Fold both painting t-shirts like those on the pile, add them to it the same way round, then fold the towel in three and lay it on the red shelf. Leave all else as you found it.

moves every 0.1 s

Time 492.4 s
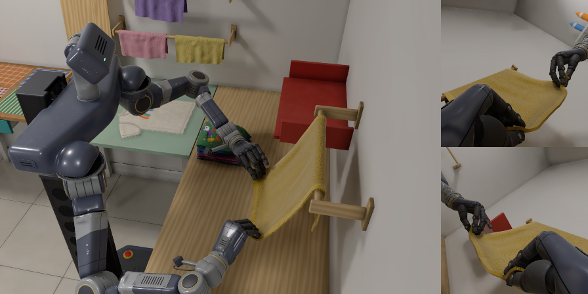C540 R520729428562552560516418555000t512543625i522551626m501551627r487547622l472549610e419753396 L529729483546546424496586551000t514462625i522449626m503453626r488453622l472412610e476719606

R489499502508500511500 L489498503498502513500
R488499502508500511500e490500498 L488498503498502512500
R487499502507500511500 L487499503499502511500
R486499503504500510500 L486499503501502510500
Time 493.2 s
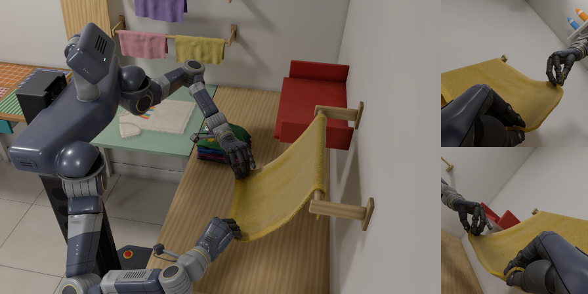C540 R506731431546564561538424552000t512543625i522551626m501551627r487547622l472549610e409752394 L515731486529565429476576560000t514462625i522449626m503453626r488453622l472412610e472710611

R476510505493499505500e482497497 L476509504509502503500
R475511505493499505500e482499500 L476511503508502503500
R475512505493498504500e483500501 L475512503508501503500
R476512505493498504500 L475512504508501503500
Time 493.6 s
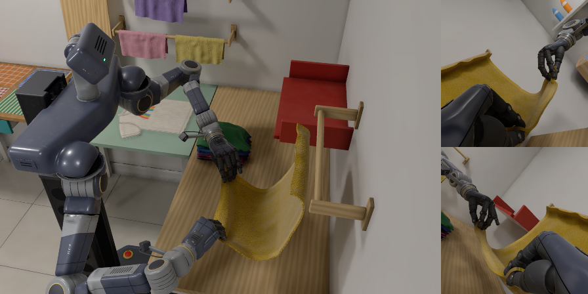C540 R496737433540574555541432561000t512543625i522551626m501551627r487547622l472549610e401752394 L505737488524574437474567570000t514462625i522449626m503453626r488453622l472412610e469711613

R476512506494499505500 L475513504508501503500
R476512506494499505500 L476513503507501503500
R477512505494499504500 L477512503507501503500
R477513504495499503500e483501507 L476512503507501503500
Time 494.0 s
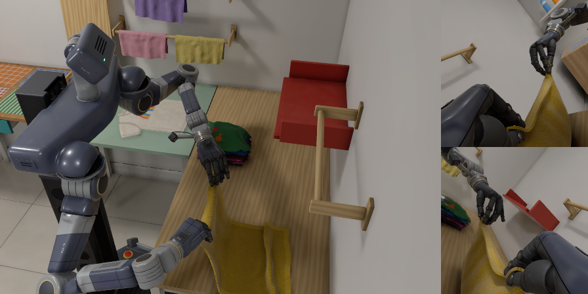C540 R485743435534581548545441567000t512543625i522551626m501551627r487547622l472549610e393753397 L494743489520582446473558577000t514462625i522449626m503453626r488453622l472412610e466717615

R477512504495499504500 L477512504506501503500
R478511505495499504500 L478512504506501502500
R478511505495499503500 L478511503507501502500
R480510504495499503500 L480510503506501502500
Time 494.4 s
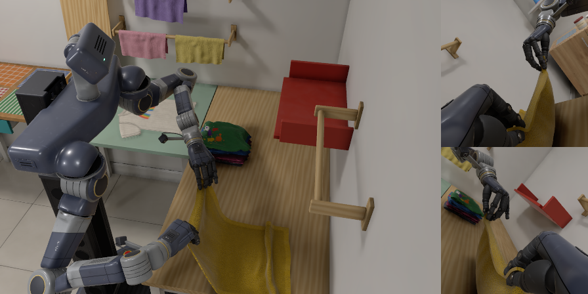C540 R476748437529586543547448572000t512543625i522551626m501551628r487547622l472549610e386755402 L485748491516587454472549582000t514462625i522449626m503453626r488453622l472412610e463721615

R488506502 L488506502
R496502501 L496502501501500501500
hold
hold
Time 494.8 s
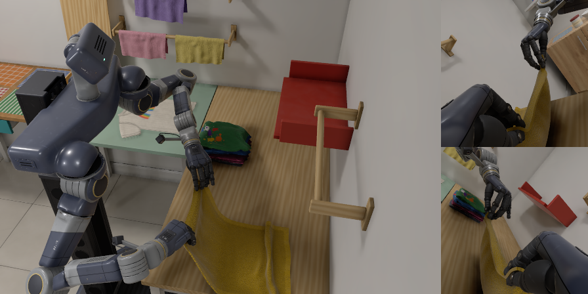C540 R474750437528587541547450572000t512543625i522551626m501551628r487547622l472549610e384755403 L483750492515588455471547583000t514462625i522449626m503453626r488453622l472412610e463722614

R499499500 L499499500
hold
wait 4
R499500500 L499500500
hold
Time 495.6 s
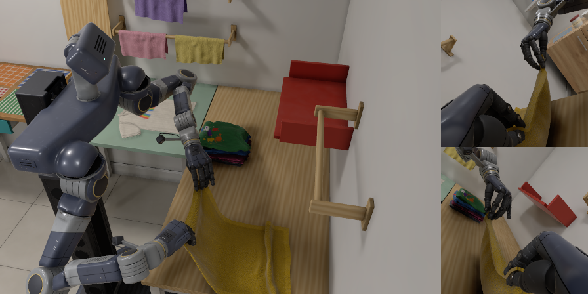C540 R474750437528587541547450573000t512543625i522551626m501551628r487547622l472549610e384755403 L483750491515588455471548583000t514462625i522449626m503453626r488453622l472412610e463723614

hold
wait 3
B498500500
B489500500
R498499500 B474500500
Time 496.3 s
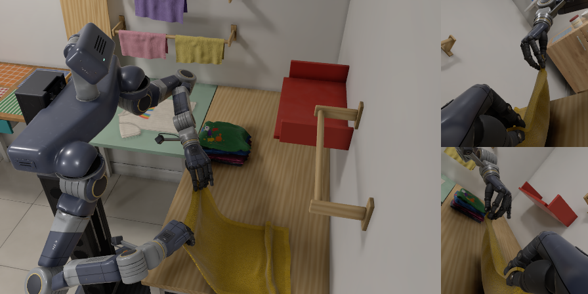C540 R472750437528587542548450572000t512543625i522551626m501551628r487547622l472549610e382755403 L481750492515588455471547583000t514462625i522449626m503453626r488453622l472412610e461723615

B463500500
B462500500
B471500499
B487500499
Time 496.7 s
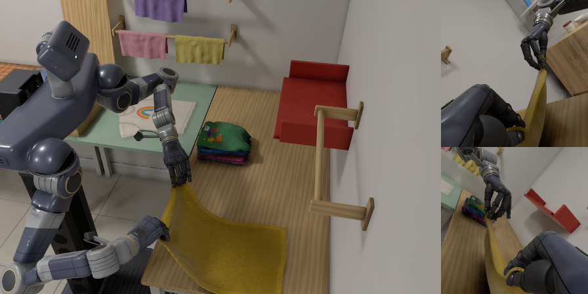C540 R454749440529586541547450572000t512543625i522551626m501551628r487547622l472549610e366755406 L463749494516588455472548583000t514462625i522449626m503453626r488453622l472412610e446723617

hold
hold
hold
hold
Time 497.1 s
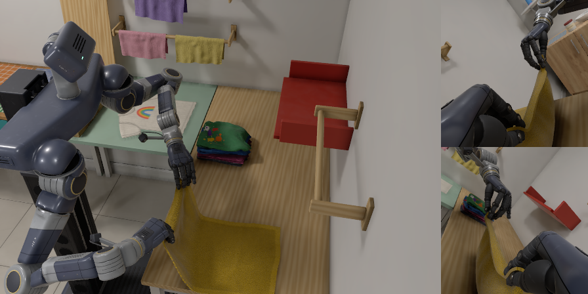C540 R458750440528587542548450572000t512543625i522551626m501551628r487547622l472549610e367755406 L467750494515588455471547583000t514462625i522449626m503453626r488453622l472412610e447723617

hold
L497499501
hold
hold
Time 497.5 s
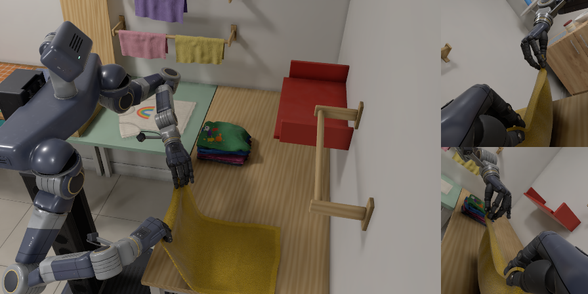C540 R457750440528587541547450572000t512543625i522551626m501551628r487547622l472549610e366755406 L466750494515588455471548583000t514462625i522449626m503453626r488453622l472412610e446723617

hold
hold
hold
hold
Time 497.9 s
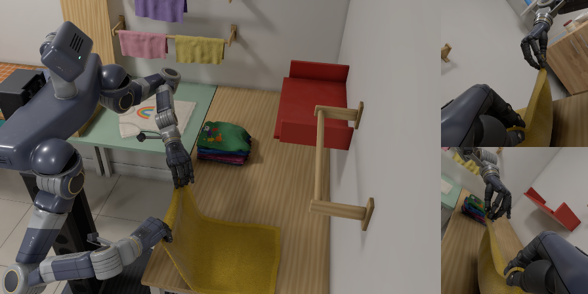C540 R457750440528587541547450572000t512543625i522551626m501551628r487547622l472549610e366755406 L466750494515588455472548583000t514462625i522449626m503453626r488453622l472412610e446723617

hold
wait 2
Le498505499
Le494515498
Le491523496
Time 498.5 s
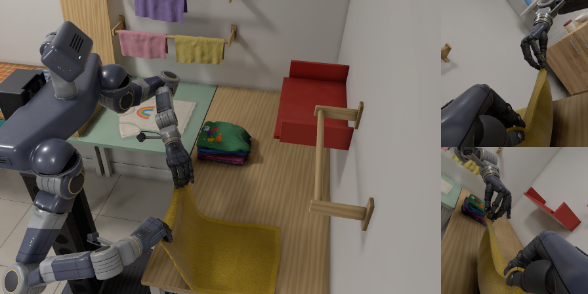C540 R457750440528587541547450572000t512543625i522551626m501551628r487547622l472549610e366755406 L466750494515588455472548583000t514462625i522449626m503453626r488453622l472412610e445726616

Le490525495
Le489525493
R502495501 L502495501e495515494
R507488502500501500500 L506488502500499500500
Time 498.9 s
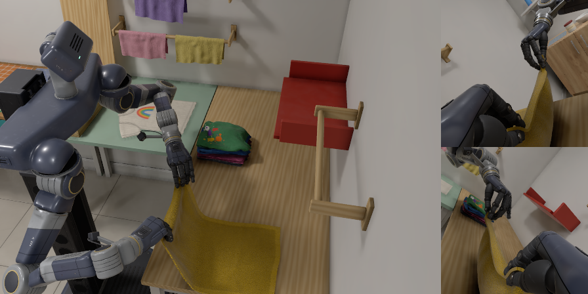C540 R458748440528587541547450572000t512543625i522551626m501551628r487547622l472549610e367755405 L467748494515588455471548583000t514462625i522449626m503453626r488453622l472412610e441735614

R510482502 L510483503
R510480503501501499500 L511481503500499500500
R510480503 L511479503
R510478503501502500500 L510477503500498500500
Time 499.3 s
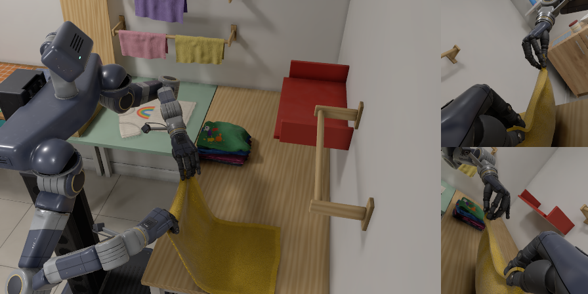C540 R463739441529586542548449571000t512543625i522551626m501551628r487547622l472549610e373751399 L472739495516588455470548583000t514462625i522449626m503453626r488453622l472412610e446729614

R511475503e515483481 L510475503
R511473503501502499500e515481481 L510473503500499500500
R509471503e514481483 L510471503500498500500
R508469502501502499500e516480485 L508469503
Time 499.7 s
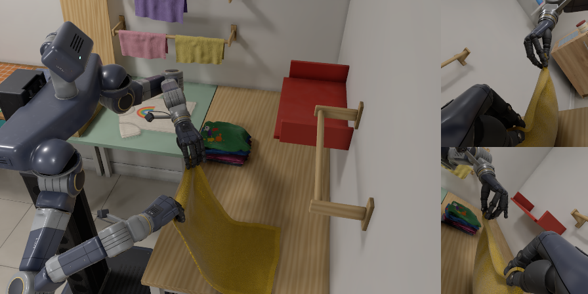C540 R468727442531585542550448569000t512543625i522551626m501551628r487547622l472549610e379743390 L477727496517588456468547582000t514462625i522449626m503453626r488453622l472412610e451721614

R506467502e514478485 L506467502501498499500
R503465502501502499500 L504465502
R501463501501503499500 L501463501500498500500
R498461501 L499461501500498501500e509470497
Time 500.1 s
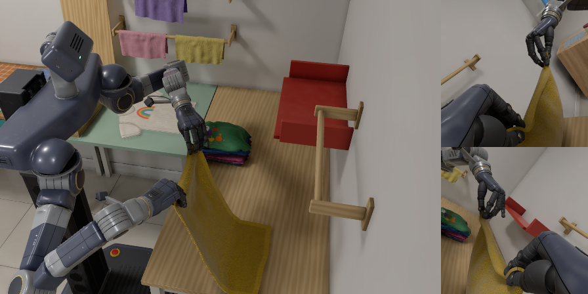C540 R470711443533585542552447567000t512543625i522551626m501551628r487547622l472549610e385733384 L479711497518588457465547581000t514462625i522449626m503453626r488453622l472412610e456710613

R496460501500502500500e508468487 L496460501501498500500
R495460501500503500500e506467489 L495460501501498500500
R494460501e505469491 L494460501
R493461501500502500500 L493461502501499501500
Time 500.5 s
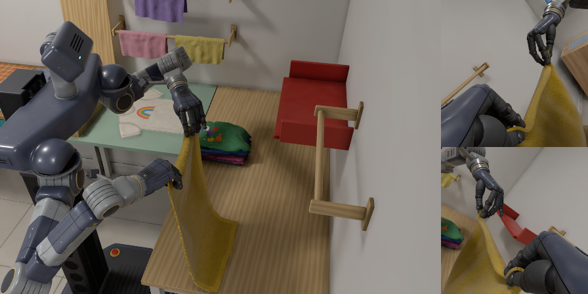C540 R468694443534585541554447566000t512543625i522551626m501551628r487547622l472549610e388719379 L477694497519589459464545581000t514462625i522449626m503453626r488453622l472412610e459696611

R493463502500502500500 L493463502501498500500e508479488
R492465502500502500500 L492465501501498500500e514488484
R492468501500502500500 L492467501e518494479
R492471501 L492470502501500501500e519496477
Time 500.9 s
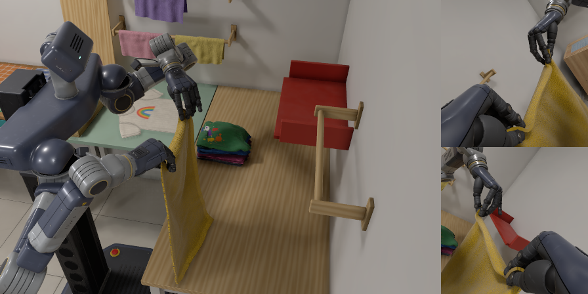C540 R465679443535585540556447564000t512543625i522551626m501551628r487547622l472549610e389706377 L474679497519590460462544581000t514462625i522449626m503453626r488453622l472412610e464689604

R491473502499501501500 L491473502e517496478
R490475502 L490476502501500500500e513492479
R488477503499501501500 L489478503502501500500e511492482
R488480503 L488479503e510491480
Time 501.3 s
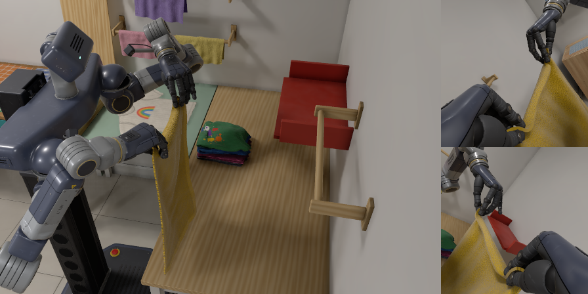C540 R460668444534586538557449564000t512543625i522551626m501551628r487547622l472549610e389697377 L470668498518591462462542582000t514462625i522449626m503453626r488453622l472412610e470686595

R488481502 L488481502501500501500e509491481
R489482502499501501500 L489483502501500501500e508491481
R492488502 L492488502501501500500e505494487
R496494501 L496494502e502497493
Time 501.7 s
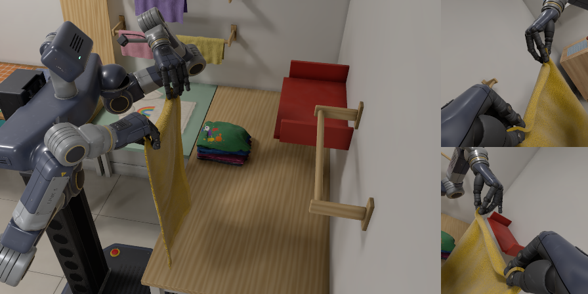C540 R457662445534587537558450564000t512543625i522551626m501551628r487547622l472549610e387690378 L466662499517591463462541583000t514462625i522449626m503453626r488453622l472412610e474683588

R498498501
hold
R499500501
hold
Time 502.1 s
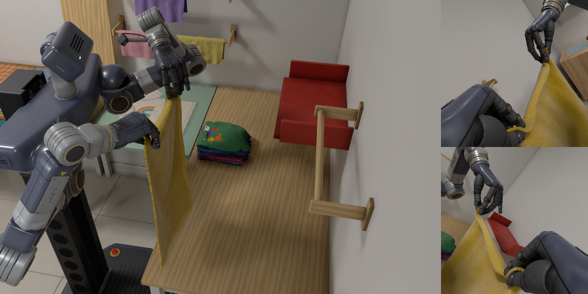C540 R457662445533587537558450564000t512543625i522551626m501551628r487547622l472549610e387690378 L466662499517591463462541583000t514462625i522449626m503453626r488453622l472412610e474682587

hold
hold
hold
hold
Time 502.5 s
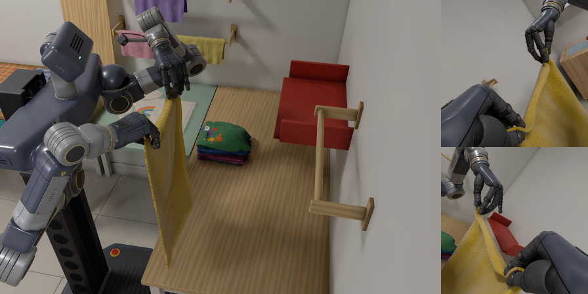C540 R457662445533587537558450564000t512543625i522551626m501551628r487547622l472549610e387690378 L466662499517591463462541583000t514462625i522449626m503453626r488453622l472412610e474682587

hold
hold
hold
hold
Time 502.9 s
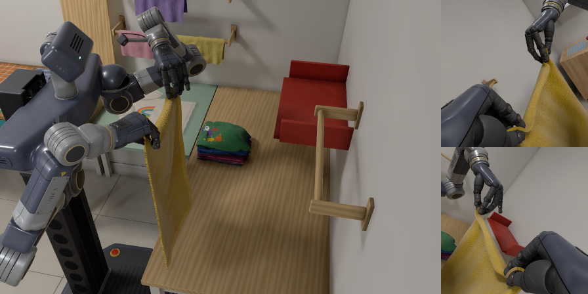C540 R457662445533587537558450564000t512543625i522551626m501551628r487547622l472549610e387690378 L466662499517591463462541583000t514462625i522449626m503453626r488453622l472412610e474682587

hold
hold
hold
hold
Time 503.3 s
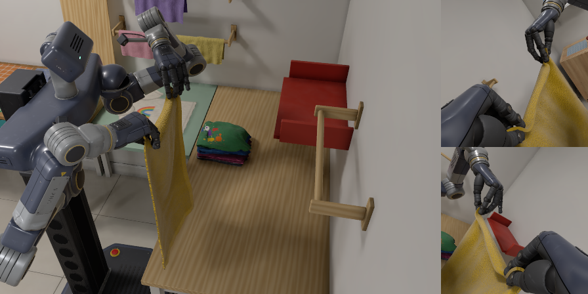C540 R457662445533587537558450564000t512543625i522551626m501551628r487547622l472549610e387690378 L466662499517591463462541583000t514462625i522449626m503453626r488453622l472412610e474682587

hold
hold
hold
hold
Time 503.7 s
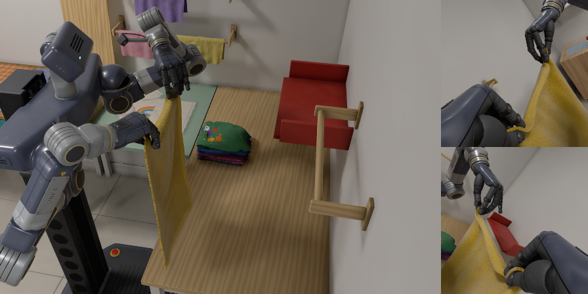C540 R457662445533587537558450564000t512543625i522551626m501551628r487547622l472549610e387690378 L466662499517591463462541583000t514462625i522449626m503453626r488453622l472412610e474682587

hold
hold
hold
hold
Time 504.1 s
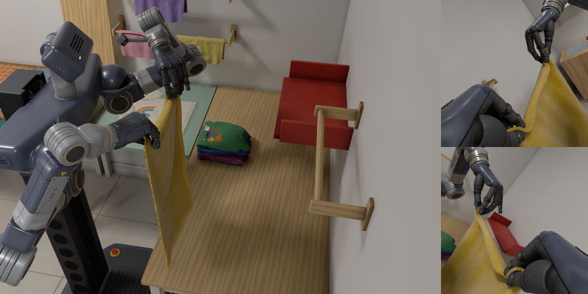C540 R457662445533587537558450564000t512543625i522551626m501551628r487547622l472549610e387690378 L466662499517591463462541583000t514462625i522449626m503453626r488453622l472412610e474682587

hold
hold
hold
hold
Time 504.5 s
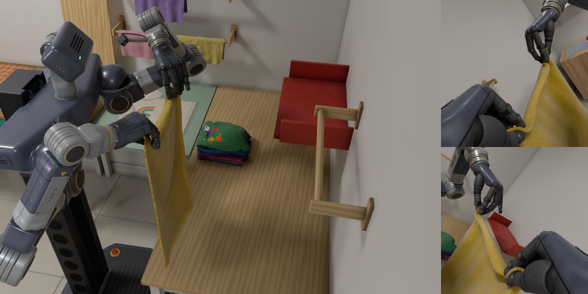C540 R457662445533587537558450564000t512543625i522551626m501551628r487547622l472549610e387690378 L466662499517591463462541583000t514462625i522449626m503453626r488453622l472412610e474682587

hold
hold
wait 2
L499500501
R499500501e498499499 Le501499501
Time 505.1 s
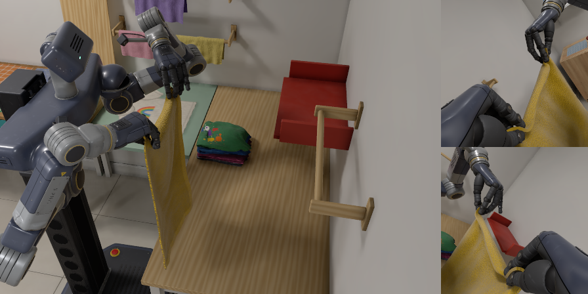C540 R457662445533587537558450564000t512543625i522551626m501551628r487547622l472549610e387690378 L466662499517591463462541583000t514462625i522449626m503453626r488453622l472412610e474683587

Re497498499 Le501498503
Re497498499 L498501502e501497504
Re496498499 Le501497504
R498500500e495497499 Le501496504
